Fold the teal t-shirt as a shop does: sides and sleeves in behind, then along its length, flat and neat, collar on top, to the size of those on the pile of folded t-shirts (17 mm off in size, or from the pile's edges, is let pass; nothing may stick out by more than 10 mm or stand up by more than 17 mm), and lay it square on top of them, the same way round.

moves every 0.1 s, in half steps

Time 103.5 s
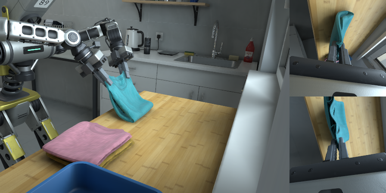C518 R469564481563577511574444463007e371514441 L484564509530577444574444463008e451518610

R507466503509504515500 L512466502509502515500
R509466502509504515500 L513466500509504515500
R510466503507504516500 L513466500507504516500
R507474503506502512500 L509474502506502512500
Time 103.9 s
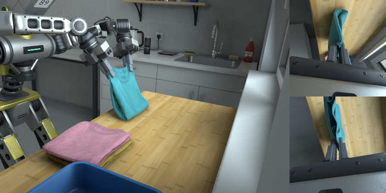C518 R471556481554583514579456458007e376513445 L486556509519583448579456458008e451517605

R504484501504502508500 L504484501504500508500
R502492501 L503492500502500504500
hold
R500500500
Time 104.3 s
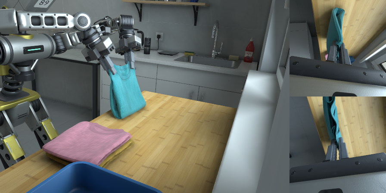C518 R472554482551585515581459457007e377512447 L487554509516585449581460457008e451517603

hold
hold
R500496500e499492502 L500496500
R500484500e499480502 L500484500e499480502
R500468500e500468500 L500468500e499466502
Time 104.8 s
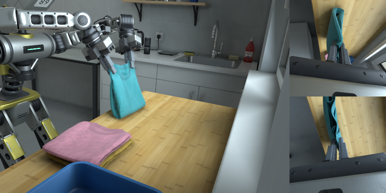C518 R472553482551585515580459457007e377510447 L487553509516585449581459457008e451515603

R500454500e500460500 L500454500e500458500
R500448500e499454502 L500448500e498454499
R500452500e499456502 L500450500e498456499
R500460500e500460500 L499460502e500460500
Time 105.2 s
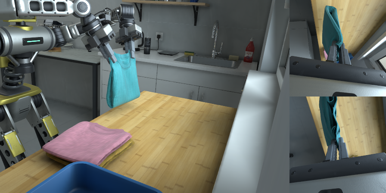C518 R472542482551585515580459457007e377501447 L487542509516585449581459457008e450505603

R500462500e500460500 L500462500e500460500
R500462500e500460500 L500462500e500460500
R500462500e500462500 L500462500e502462501
R500472500e500464497 L500472500e503464503
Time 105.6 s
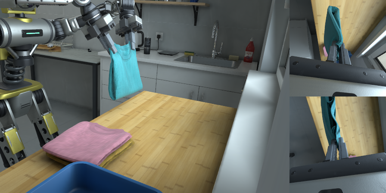C518 R472533482551585515580459457007e377492447 L487533509516585449581459457008e451497603

R500488500e500478497 L500488500e502480501
Le500496503
hold
hold
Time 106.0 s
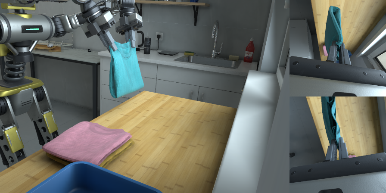C518 R472532482551585515580459457007e377489447 L487532509516585449581459457008e451494603

hold
hold
R500498500
hold
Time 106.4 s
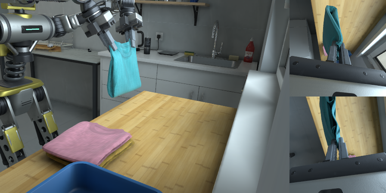C518 R472532482551585515580459457007e377489447 L487532509516585449581459457008e451494603

hold
hold
hold
hold
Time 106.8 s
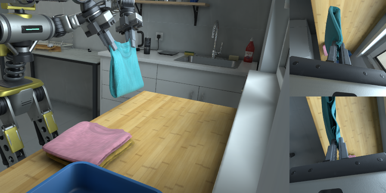C518 R472532482551585515580459457007e377489447 L487532509516585449581459457008e451494603

hold
hold
hold
hold
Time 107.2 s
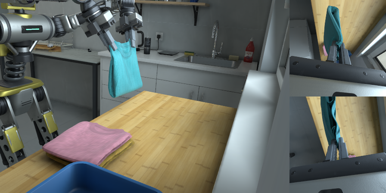C518 R472532482551585515580459457007e377489447 L487532509516585449581459457008e451494603

hold
hold
B500500503
B500500515
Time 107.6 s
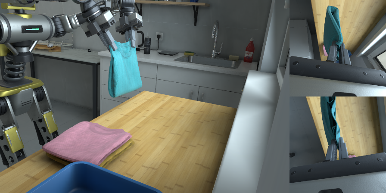C518 R472532482551585515581459457007e377489447 L487532510516585450581459457008e451494604

B500500533
R502500504 L502500504 B500500548
L502500507 B500500555
B500500553
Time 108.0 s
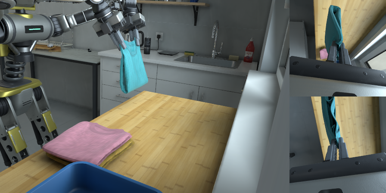C518 R481532499549585522585459468007e391489452 L492532529522585452586459468008e443494617

B500500542
B500500525
L498500496 B502500508
R498500496 L499500494 B509500499
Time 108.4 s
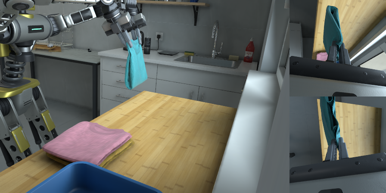C518 R485532511546585525588459475007e400489456 L494532542526585454588459476008e438494625

B520500498
B532500499
B542500500
B550500500
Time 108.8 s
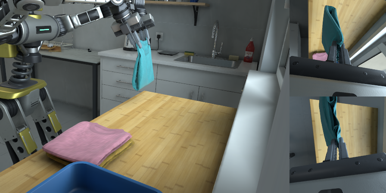C518 R497532508547585525588459475007e412489453 L506532538526585454588459475008e451494622

R501500498 B556500500
B561500500
B564500501
B565500501
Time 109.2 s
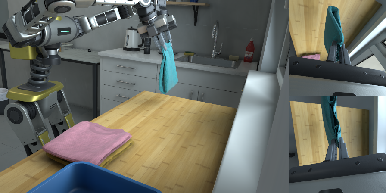C518 R523532502547585526588459475007e438489447 L532532532526585454588459475008e477494616

B564500500
B561500500
B556500500
B550500500
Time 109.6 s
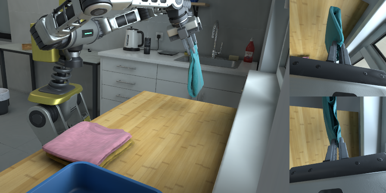C518 R550532496546585526588459475007e465489441 L559532526526585454588460475008e503494610

B542500500
B532500500
B522500500
B511500500
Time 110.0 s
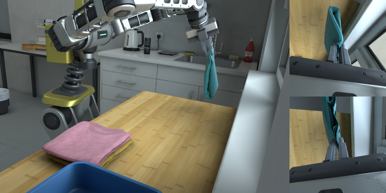C518 R565532493546585526588459475007e480489438 L574532523526585454588460475008e518494607

B502500498
B499500492
B499500484
B500500476
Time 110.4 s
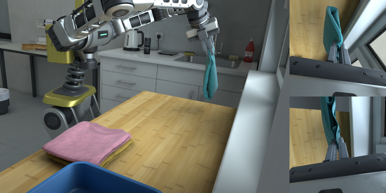C518 R564532490547585524587459473007e478489437 L573532520525585453587459473008e520494605

L501500498 B501500468
R498500499 B501500461
L500500497 B500500454
R500500497 B500500448
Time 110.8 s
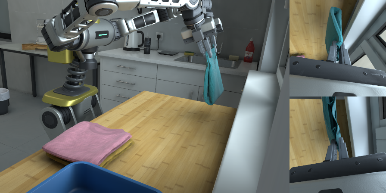C518 R558532474550585519583459463007e466489432 L571532503520585451584459463008e527494593

L498500499 B500500442
R498500499 B500500437
L498500499 B500500432
B500500427
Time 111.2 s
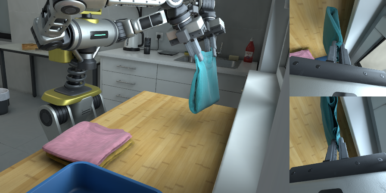C518 R543532450552585509575459448007e445489426 L561532476510585448575459448008e536494573

L498498499500502500500 B500500424
B500500422
B500500420
R498500499 B500500419
